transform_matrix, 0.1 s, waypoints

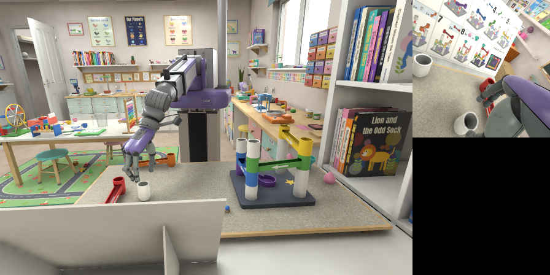R 708 14 119, -1 1 -100, 94 -33 -1, 50, tips 15 15 122, 24 80 123, 6 80 123, -8 31 78, -18 32 70. Base. Camera 1247 318 415, -94 -18 -30, -18 98 -2
matrix: 0.330 0.944 -0.006 0.708 0.944 -0.330 0.005 0.014 0.003 -0.007 -1.000 0.119; gripper: 0.050; thumb: 0.015 0.015 0.122; index: 0.024 0.080 0.123; middle: 0.006 0.080 0.123; ring: -0.008 0.031 0.078; little: -0.018 0.032 0.070
base: 0.000 0.000 0.000

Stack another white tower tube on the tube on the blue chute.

matrix: 0.337 0.941 0.001 0.709 0.941 -0.337 -0.001 0.009 0.000 0.001 -1.000 0.101; index: 0.024 0.081 0.123; ring: -0.008 0.030 0.076; little: -0.017 0.032 0.070
base: 0.000 -0.001 0.000
